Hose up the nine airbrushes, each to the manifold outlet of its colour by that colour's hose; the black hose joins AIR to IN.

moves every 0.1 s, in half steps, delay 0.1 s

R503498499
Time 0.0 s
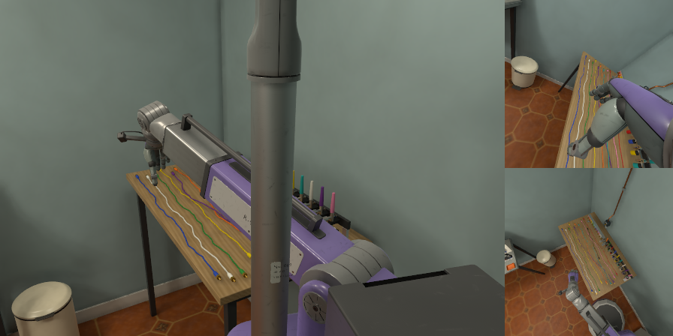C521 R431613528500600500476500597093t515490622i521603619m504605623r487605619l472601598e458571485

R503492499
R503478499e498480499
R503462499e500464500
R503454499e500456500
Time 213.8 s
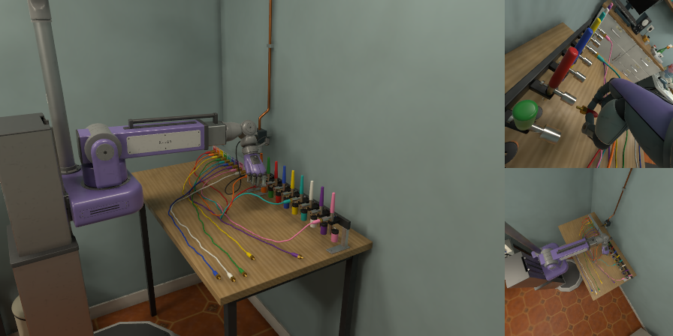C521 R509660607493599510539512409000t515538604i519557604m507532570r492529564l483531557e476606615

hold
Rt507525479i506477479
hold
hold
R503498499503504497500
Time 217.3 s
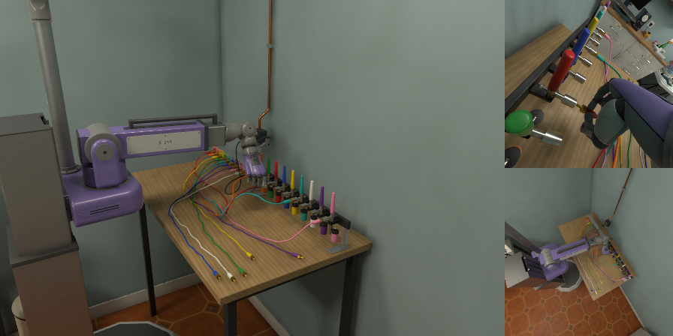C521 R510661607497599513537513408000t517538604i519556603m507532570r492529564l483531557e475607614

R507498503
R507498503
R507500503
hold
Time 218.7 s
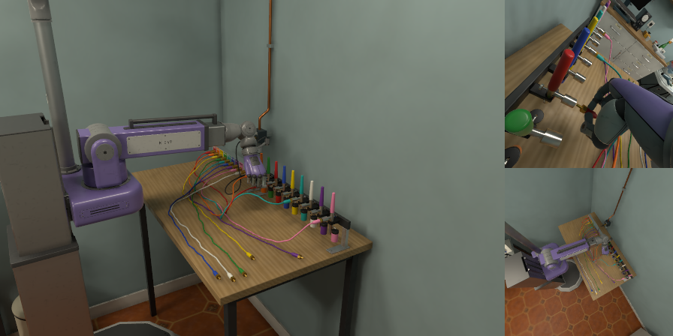C521 R509661607497599513537513408000t517538605i519556603m507532570r492529564l483531557e475607614

hold
hold
hold
R500498500
R502496501
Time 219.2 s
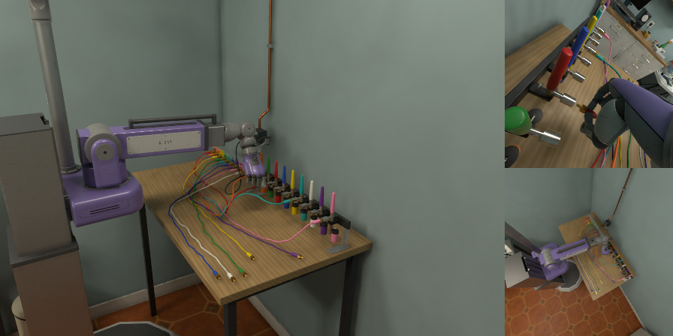C521 R509661607497599513537513408000t517538605i519556603m507532570r492529564l483531557e474607613

R504496501
R506498502
R507498503
R507498503
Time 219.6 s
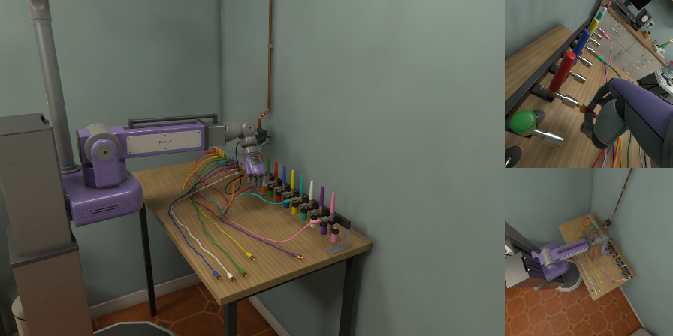C521 R510661608497599513537513408000t517538605i519556603m507532570r492529564l483531557e475607614

R507498503
R507500503
R506500502
hold
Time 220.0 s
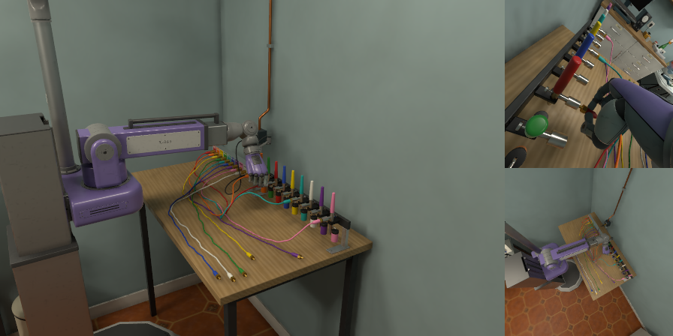C521 R511660608497599513537513408000t516538604i519556603m507532570r492529564l483531557e477606615

hold
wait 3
R509500505
R513500509
R519500512
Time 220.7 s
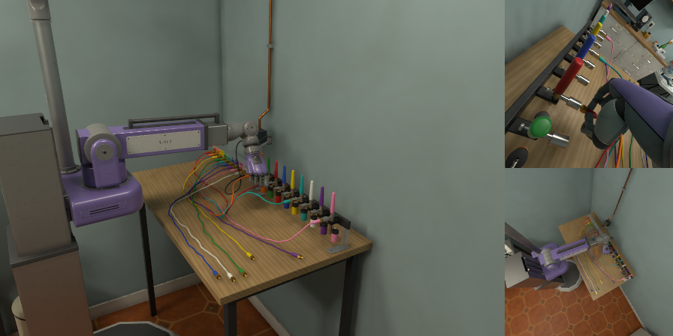C521 R512660609497599513537513408000t516538604i519557604m507532570r492529564l483531557e477606615

R520500514500498500500
R524502516
R523502518
hold
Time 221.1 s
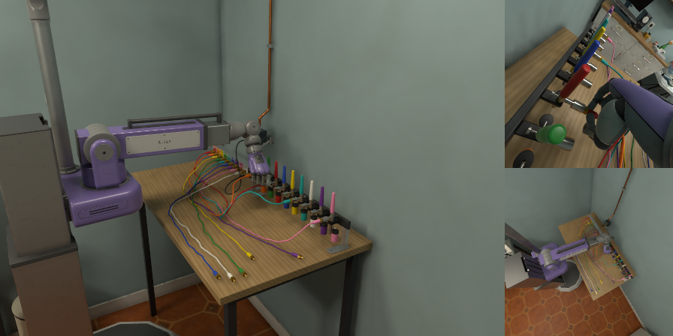C521 R514660610498599513537513408000t513539604i519557604m507532570r492529564l483531557e479606617

R514502514
hold
hold
R507500509499498502500
R503500503
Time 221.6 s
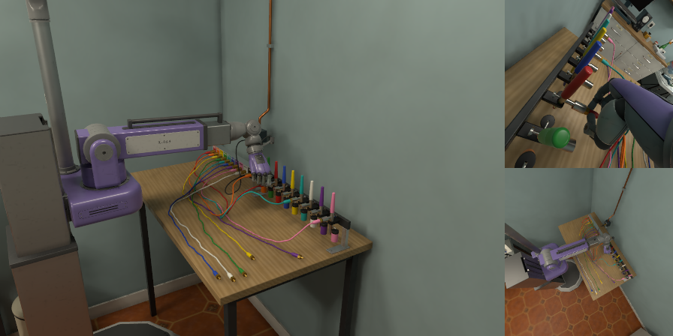C521 R514660610498599513537513408000t512539604i519557604m507532570r492529564l483531557e480607617

R496500499
R493500497
R493500497
hold
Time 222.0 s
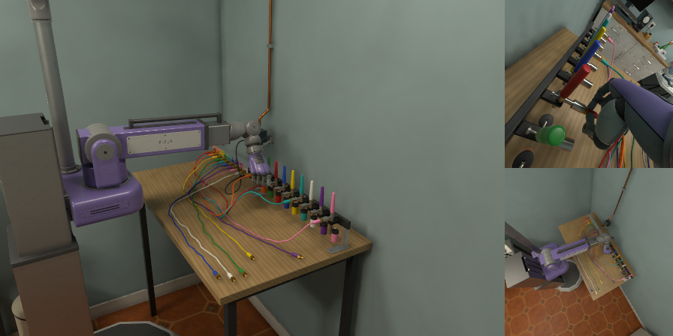C521 R514660610497599513537513408000t514538604i519557604m507532570r492529564l483531557e479606616

hold
Rt505520485i504482485r500500499
R498500499t501507496i501493496
Rt500499500i500501500r499500500l499500500
R498500499r499500500l499500500
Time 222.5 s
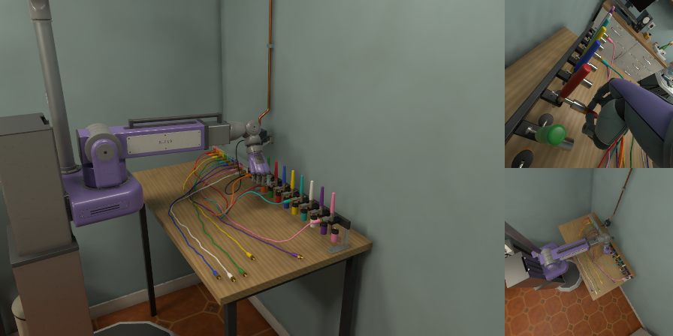C521 R514660610497599512537513408000t514538605i519557604m507532570r492529564l483531557e479606616

Ri500501500r500500499l501500500
R497500497t501499499r501500500l501500500
R495498496t500497500i499502501
R492494493t500492499i499507501m500501505r500500503l500500502
R488478487t501491501i499508501l500500508
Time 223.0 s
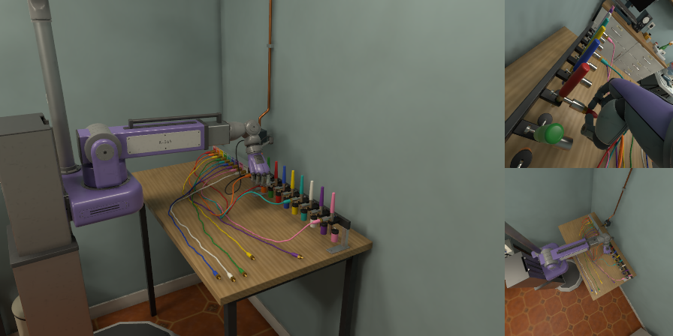C521 R513660609497599512537513408000t515536604i519559604m507532570r492528564l482531556e479606616

R485460473500504500500t502496500i499505501m500502511r499501508l500500510
R479450445499512502500i500501500m499502509
R470450416497524501500t502502499m499503509l500501506
R464466392497534503500m500501503r500501503l500502506
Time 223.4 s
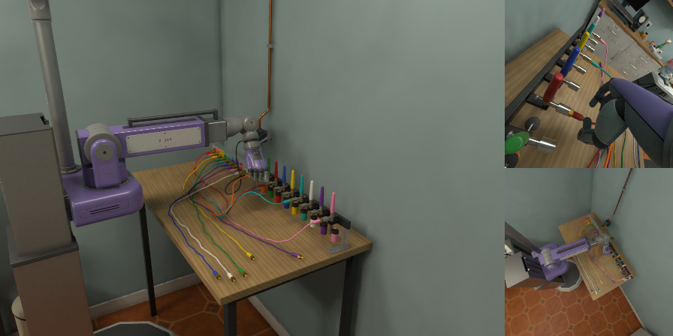C521 R510654604497599512534513407006t516529605i518566605m507534580r492529572l482531565e476601611

R463484379494540504500m500501503r500501503l500501504
R465500373494546504500m500501503r500501503
R466508376496548505500r500501502l501501502
R464512377496552505500
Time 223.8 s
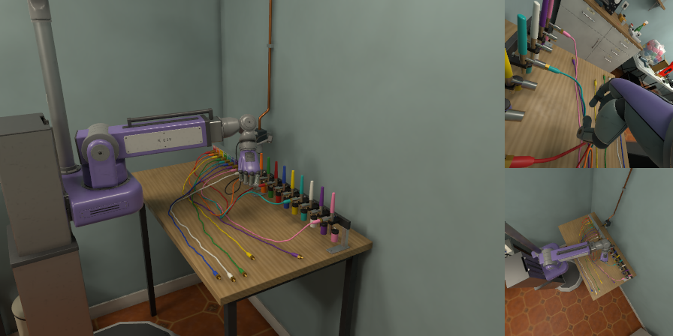C521 R504649580498599511508511401006t517530604i518566605m506536585r492531577l482532569e475598595

R463516379496554505500
R463520379496554505500
R461522378497554503500
R459524379497554501500
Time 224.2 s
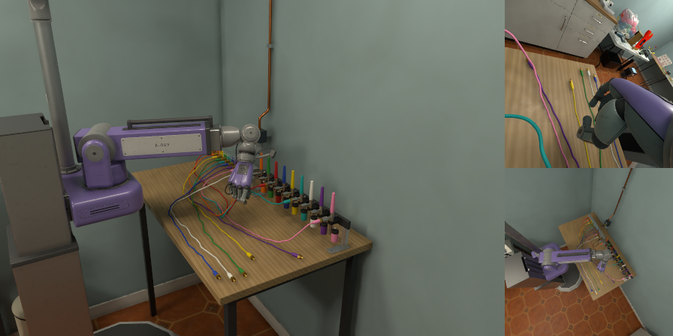C521 R497653556499599510472509404006t518530604i518566605m506536586r492531578l482533570e477600576

R456528380497554501500
R454532381498550499500
R453534383498548499500
R451538383497546497500
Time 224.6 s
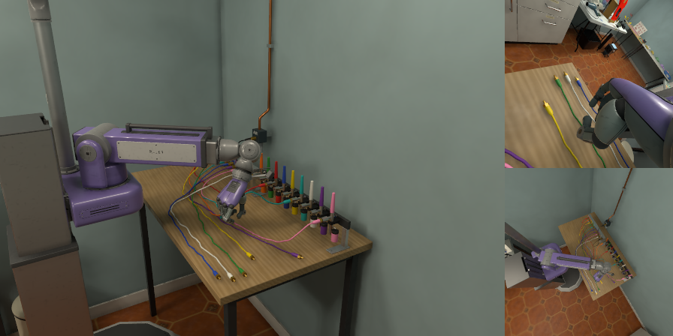C521 R489658532502600510440509421006t518530604i518566605m506536586r492531578l482533570e477605554

R451544387497540497500
R456554397495534496500
R464564415497528497500
R478562446496518499500
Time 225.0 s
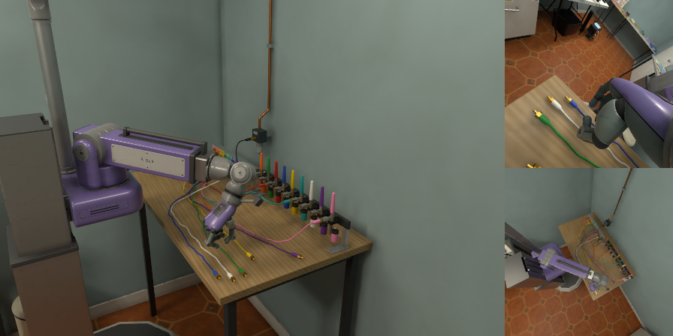C521 R480667509507599508420510441006t518530604i518566605m506536586r492531578l482533570e473612533

R490550475
R498528493498502499500
hold
hold
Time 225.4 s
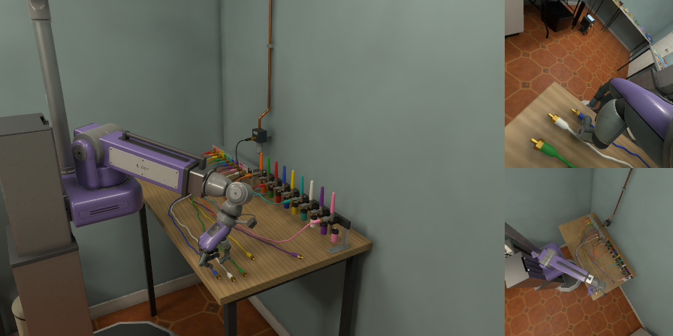C521 R478677501509599506416510447006t518530604i518566605m506536586r492531578l482533570e472620526

hold
hold
R499500502
hold
R499500502
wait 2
R496514505500506500500
R490530509500512500500
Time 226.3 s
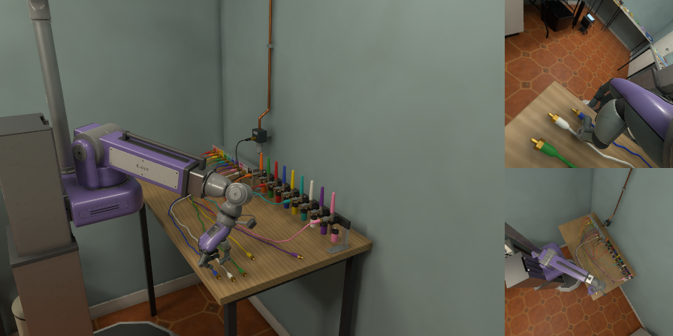C521 R477678501509599506415511448006t518530604i518566605m506536586r492531578l482533570e472620526

R493536508
R499532504
R504526501
R502520501
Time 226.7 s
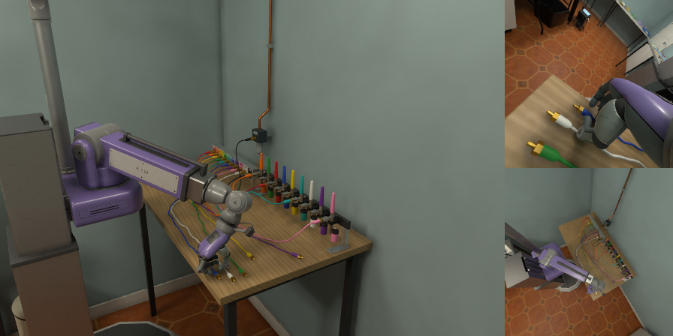C521 R477685503509599505413510452006t518530604i518566605m506536586r492531578l482533570e472625526

R500510500
R499506502
hold
hold
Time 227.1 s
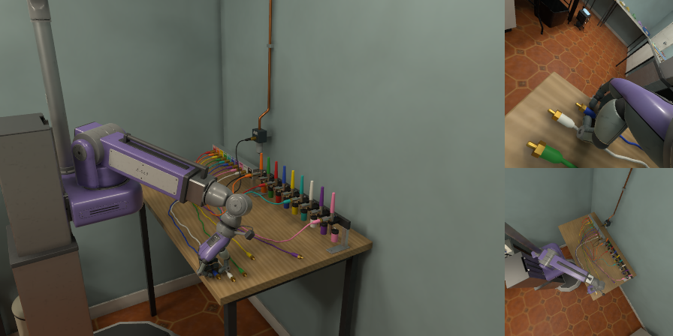C521 R476686503509599505413510452005t518530604i518565604m506536586r492531578l482533570e472628526

R502504501i499501502
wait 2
R502504501t500503500i500498501
Rt500505500i500497501
R503506499
Rt500503500i500497500
R503506497t500502500i500497500
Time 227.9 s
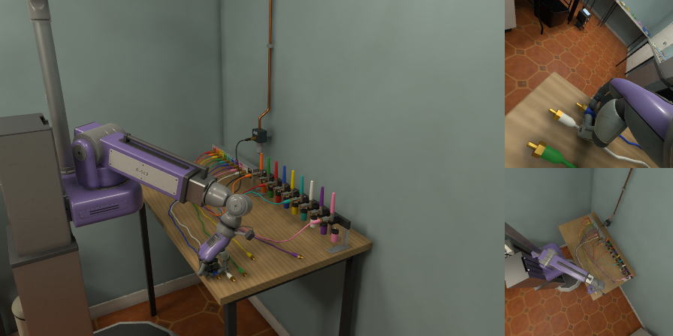C521 R476687503509599505413510452000t518534604i519561603m506536586r492531578l482533570e472628526

Rt500502500i500497500
Rt500503498i500497500r500500499
R503504499t502514492i503488494m500499497r500499496l501499497
Rt504523484i505480485m500498496l501499496
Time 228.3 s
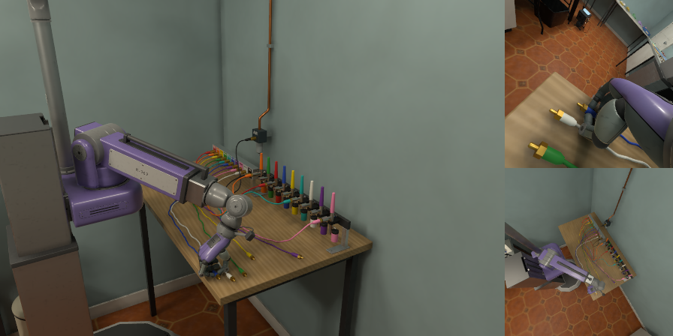C521 R477687502509599505413510452000t517535604i519559602m506536586r492531578l482533570e472628526

Rt504525482i505478483m500498496r500499496
Rt504525482m500498496r500499496l502499496
Rm500498496r500499496l502500496
Ri505479483m500499496r500499496l501500496
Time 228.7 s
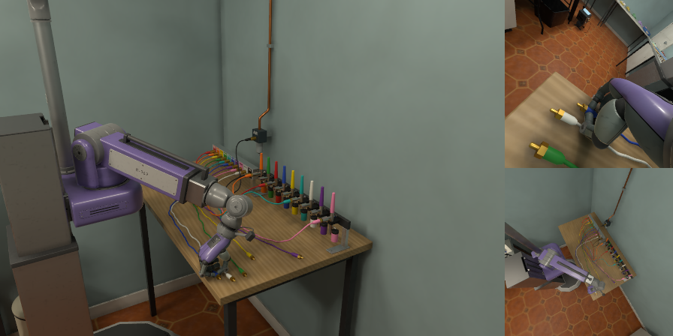C521 R477687502509599505413510452000t517537603i519557602m506534582r492530574l482531566e472628526

Rt504525481m500499496r500499496l501499496
Rm500499496r500499496l500499496
Ri505478482m500499496r500499496l500500496
Rt505525481m500499496r500499496
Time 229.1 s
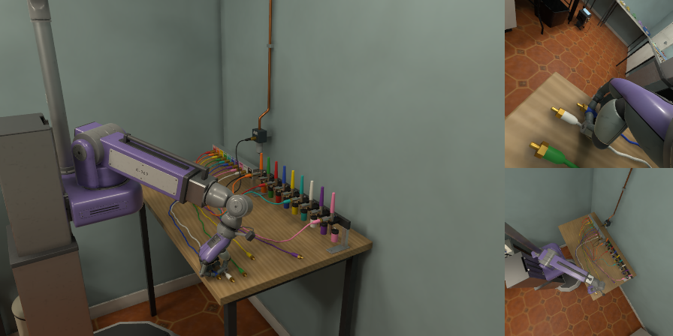C521 R477687502509599505413510452000t517538603i519557602m507533577r492529569l483530560e472628526

Rm500500496r500500496
R500498500
R498476499
R498448499500498500500m500500498r500500497l501500500
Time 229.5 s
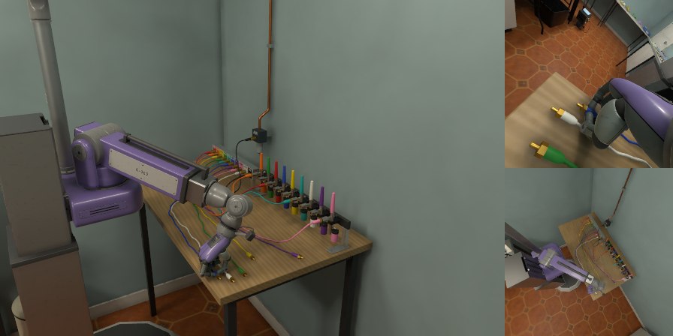C521 R477687502509599505413511452000t517538604i519557602m507532572r492528566l483531557e472628526

R500414506500494500500
R507398520499486502500
R528396545497474501500
R546404569497464501500
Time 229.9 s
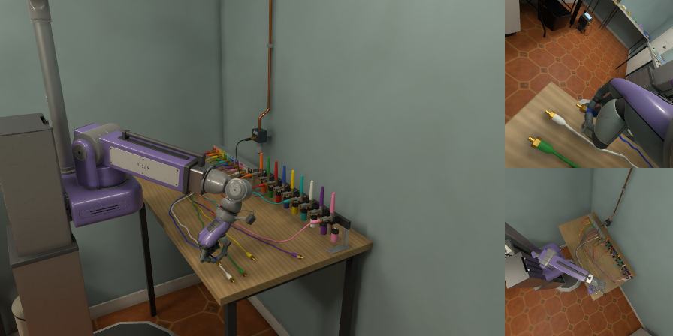C521 R477672504509599505415510448000t517538604i519557603m507532570r492528564l483531557e472616528

R557416586499456502500
R560428596499452502500
R559442602500448500500
R557454608502444501500
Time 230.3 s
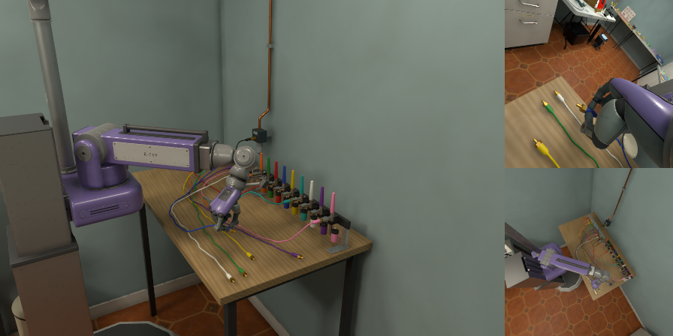C521 R487654519506600506433508426000t517538604i519557603m507532570r492528564l483531557e476602545

R555466613502442501500
R552480614502442501500
R548492619503440499500
R544504620504440500500
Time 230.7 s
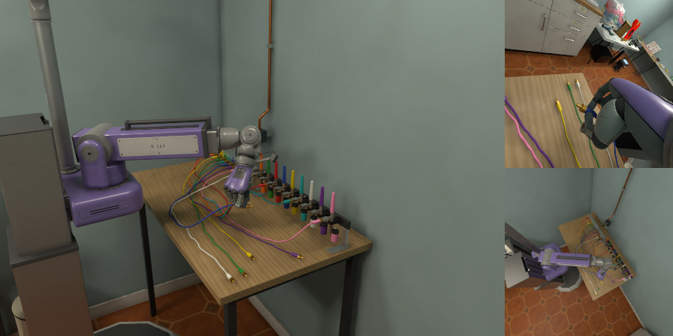C521 R498647542502600508466508406000t517538604i519557603m507532570r492528564l483531557e478597565

R539514620505440498500
R537522621505442498500
R534528624505444498500
R534534623505448498500
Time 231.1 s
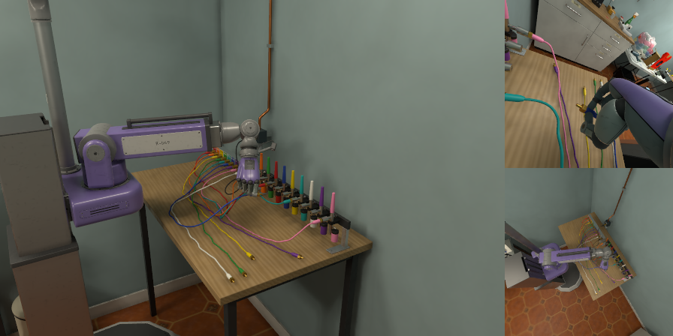C521 R505650566499600510506510401000t517538604i519557603m507532570r492528564l483531557e476598584

R535540614506456496500
R535542599506464496500
R533536571503478497500
R529526541503490499500
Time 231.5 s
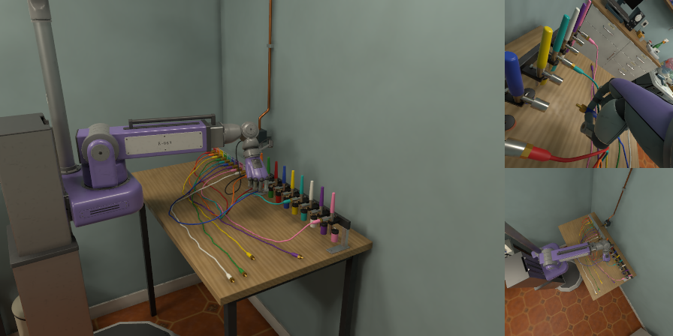C521 R512657589497599511536512408000t517538604i519557603m507532570r492528564l483531557e476604599

R517512517503496499500
R506504507
hold
hold
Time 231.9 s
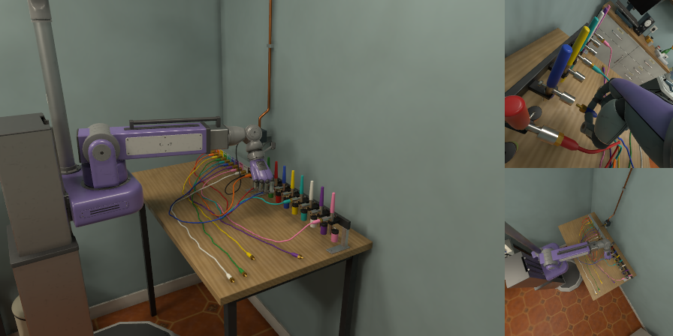C521 R516661595497599512541512410000t517538604i519557603m507532570r492528564l483531557e479607603

hold
hold
R499498497
hold
R499498497
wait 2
R503498499
R504496500
R506496500
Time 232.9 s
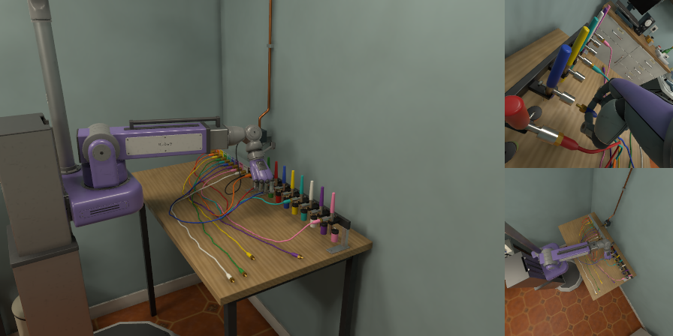C521 R516661595497599512541512410000t517538604i519557603m507532570r492528564l483531557e479607603

R506498502
R507500503
R507500503
R507498503
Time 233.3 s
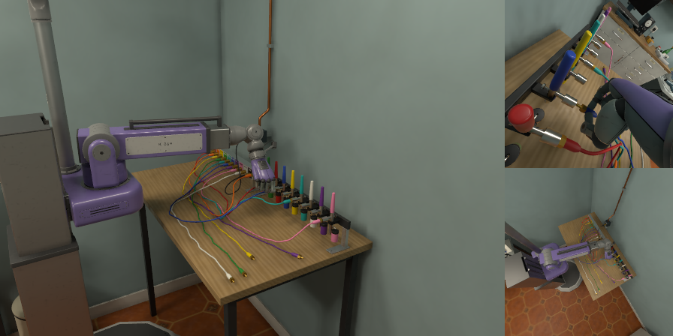C521 R517660595497599512541512410000t517538604i519557603m507532570r492528564l483531557e481607604

R507498505
hold
hold
hold
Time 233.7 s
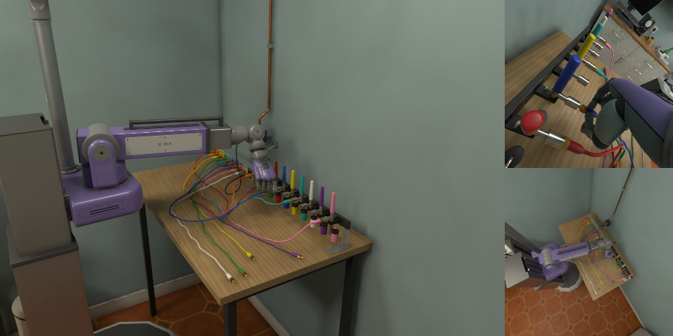C521 R518660596497599512541512409000t516538604i519557603m507532570r492528564l483531557e482607604

R509500505
R515500510
R518500515
R520500516
R521500519
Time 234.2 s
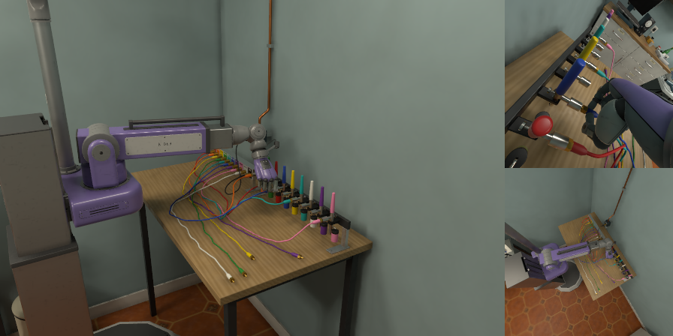C521 R520660597497599512540512409000t514538604i519557603m507532570r492528564l483531557e484607605

R521502519
R516502515
hold
hold
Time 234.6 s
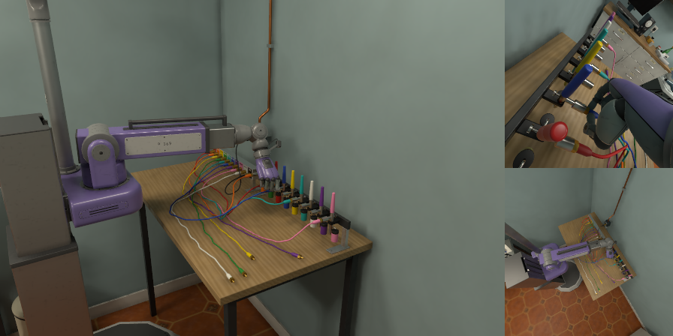C521 R521660598498599513540512409000t513539604i519557603m507532570r492528564l483531557e485607607

R508502507
R503502503
R498500499
R493500497
R494500498
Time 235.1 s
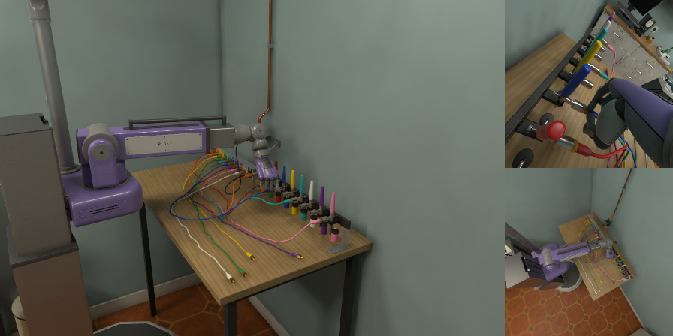C521 R521660598498599513540513409000t514539604i519557603m507532570r492528564l483531557e484606606

hold
Rt506525479i505478480
hold
R496500499
Rt503514490i502487491r500500499
R498500499t501500500i500500501r501500500l501500500
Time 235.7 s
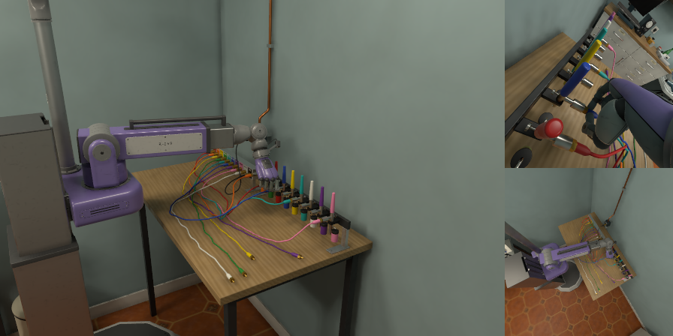C521 R521660597497599512541512410000t515538604i520557603m507532570r492528564l483531557e484606606

Rt500499500i500501500r499500500l499500500
R500500500r499500500l499500500
Rt500499500i499500500l500500501
Rt500499500i499501500l501500500
R497500497t500495500i499505501m500500501l501500501
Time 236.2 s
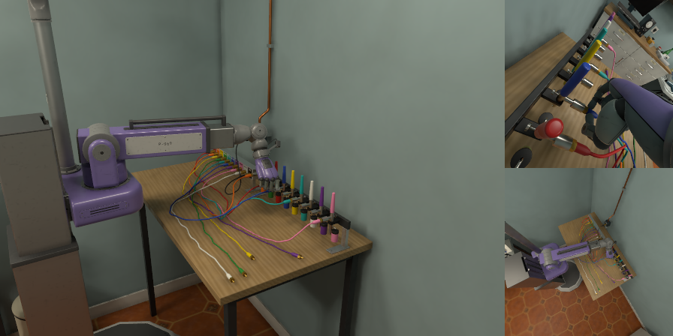C521 R521660598497599512541512410000t514537605i520559604m507532570r492528565l482531556e484606606

R493498495t502491500i499508501m500500503r500500504l500499505
R490486492t503492501m500502511r500502509l500501509
R487468484t502497499i499502500m500504511l500501507
R482454463500508500500m500503509r500501504l500501504
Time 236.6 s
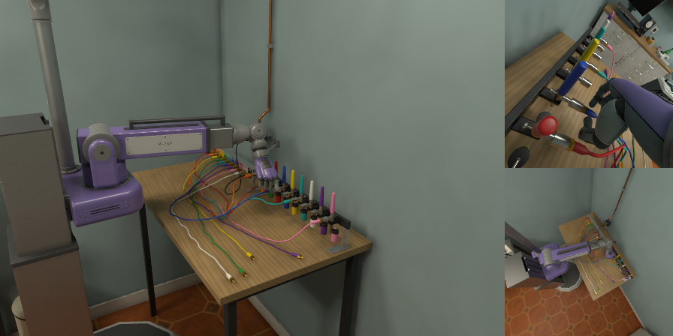C521 R520659597497599512541512410005t516529605i518566605m507532574r492529569l483530561e483606605

R473446436498520499500t501502499i500499500m500501503r499501503l500500505
R469458409497532501500m500501503r499501503
R465478390497540501500m500501503l500501502
R467498380496548500500r500501502l500501502
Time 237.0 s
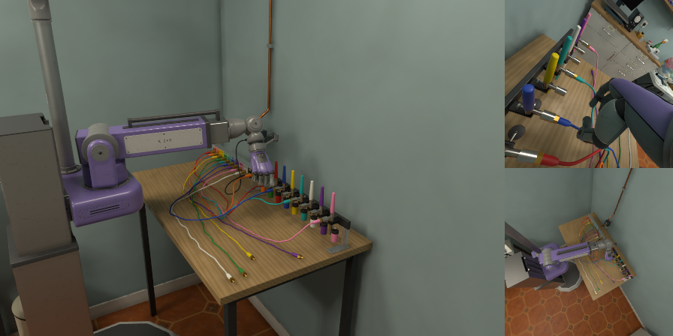C521 R515650585499599512530512405006t517530604i518566605m507535583r491531576l482531567e480598597

R467508380494554500500m499501502l500501502
R469516381495556502500m499500502
R471520382495560502500l500501502
R471526382494562504500m500500501
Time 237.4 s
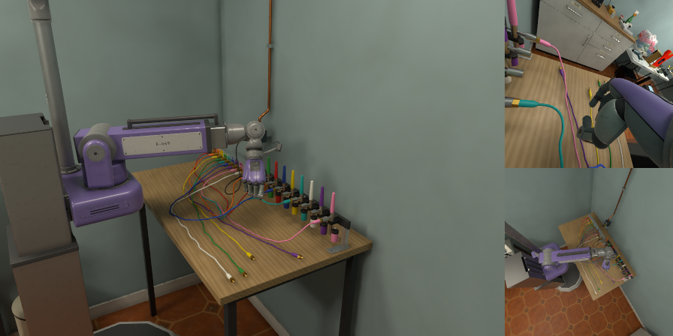C521 R509651561502600510495510401006t518530604i518566605m506536586r491532578l482532569e481599581

R473528387494560504500
R474532385494560504500l500500501
R474534385494560504500
R474538385496556505500
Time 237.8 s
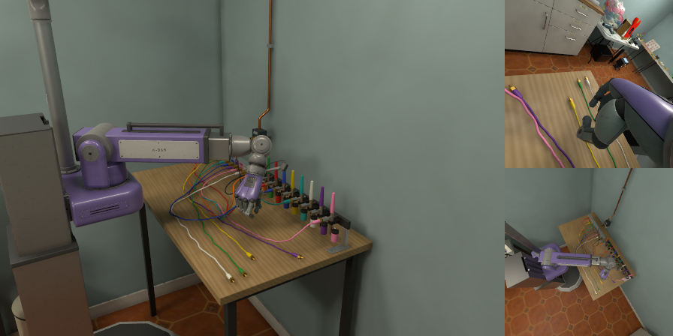C521 R504657538503600506454506411006t518530604i518566605m506536587r491532578l482532570e487605562

R473544387496552505500
R475554392497548503500
R478564406497540503500
R484566430497528503500
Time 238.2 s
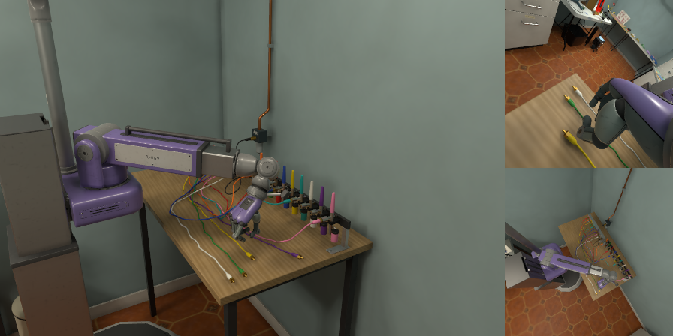C521 R500666515502600503425503434006t518530604i518566605m506536587r491532578l482532570e492613540

R491556462497514501500
R497538486497506501500
R499518497
R500504500500500500500
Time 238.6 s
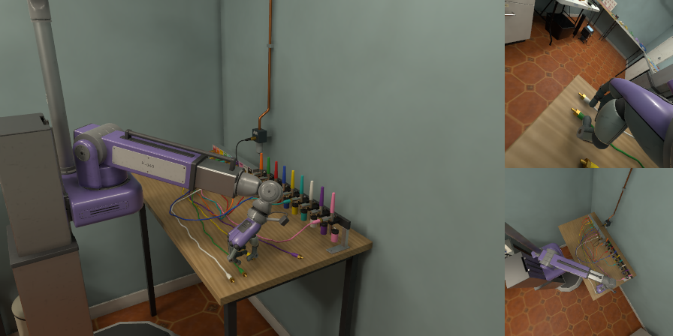C521 R498677505501600501417502445006t518530604i518566605m506536587r491532578l482532570e494623530

hold
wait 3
R499498502
hold
hold
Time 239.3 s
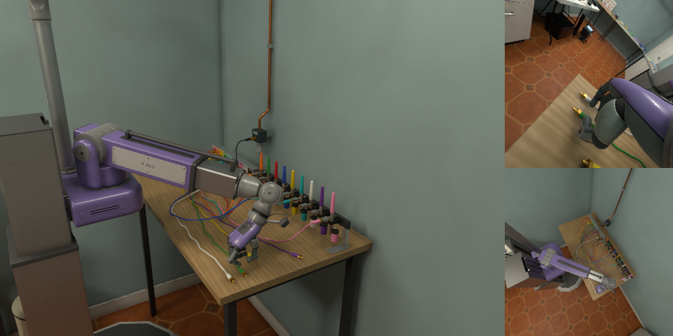C521 R498678505501600501417502445006t518530604i518566605m506536587r491532578l482532570e494623530

R499500502
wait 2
R497498501500508500500
R497498501500518500500
R496498500500526500500
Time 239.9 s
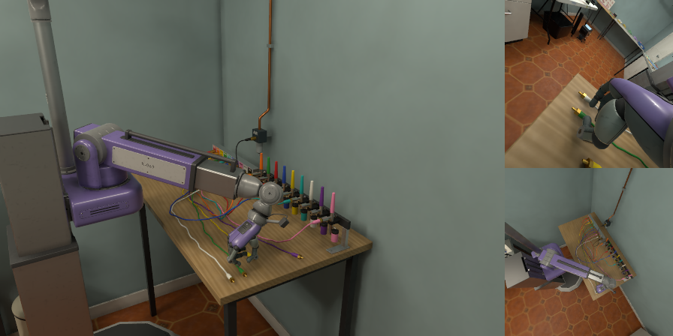C521 R497678505501600501415502448006t518530604i518566605m506536587r491532578l482532570e495623530

R496500500500530500500
R495500502500526500500
R496498500500520500500
R497498501500512500500
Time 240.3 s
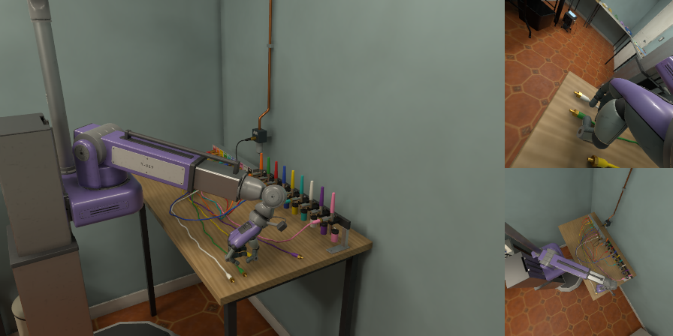C521 R497678506502600501407502464006t518530604i518566605m506536587r491532578l482532570e497623527

hold
hold
R496514500501478496500
R493528502503460493500
